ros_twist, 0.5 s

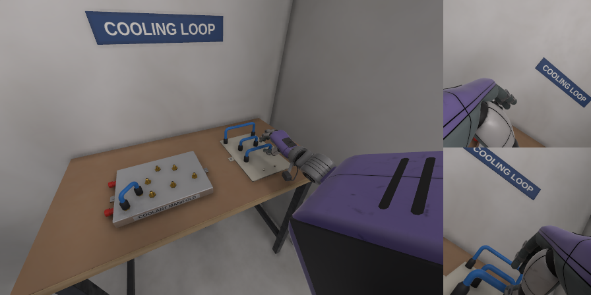R 459 -524 91, 73 -19 -66, 63 -17 75, 27, tips 15 26 124, 21 67 126, 4 68 126, -13 69 122. L 466 89 322, 14 -96 -25, -99 -11 -10, 96, tips 15 12 123, 21 -106 124, 4 -106 125, -13 -107 122. Camera 158 -56 459, 63 -52 -58, -64 -77 0

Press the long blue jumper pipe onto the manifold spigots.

right_twist: {linear: {x: 0.028, y: -0.006, z: -0.032}, angular: {x: 0.00, y: 0.00, z: 0.00}}
right_gripper: {position: 0.026}
right_thumb: {thumb_x: 0.000, thumb_y: 0.000, thumb_z: 0.000}
right_index: {index_x: 0.000, index_y: 0.000, index_z: 0.000}
right_middle: {middle_x: 0.000, middle_y: 0.000, middle_z: 0.000}
right_ring: {ring_x: 0.000, ring_y: 0.000, ring_z: 0.000}
left_twist: {linear: {x: 0.000, y: 0.000, z: 0.000}, angular: {x: 0.00, y: 0.00, z: 0.00}}
left_gripper: {position: 0.096}
left_thumb: {thumb_x: 0.000, thumb_y: 0.000, thumb_z: 0.000}
left_index: {index_x: 0.000, index_y: 0.000, index_z: 0.000}
left_middle: {middle_x: 0.000, middle_y: 0.000, middle_z: 0.000}
left_ring: {ring_x: 0.000, ring_y: 0.000, ring_z: 0.000}
